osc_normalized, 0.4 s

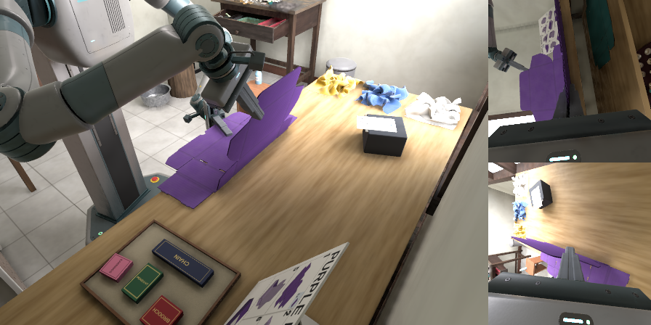R 693 -139 243, 16 53 -83, -15 -82 -55, 0. L 494 60 4, 80 -60 0, 0 0 -100, 3. Base. Camera 953 -717 617, -35 69 -63, 90 43 -4

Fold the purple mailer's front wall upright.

[-0.112, -0.319, 0.005, 0.001, -0.004, -0.004, 1.00, -0.003, -0.004, 0.002, 0.000, 0.000, 0.000, 0.99, 0.000, 0.000, 0.000]
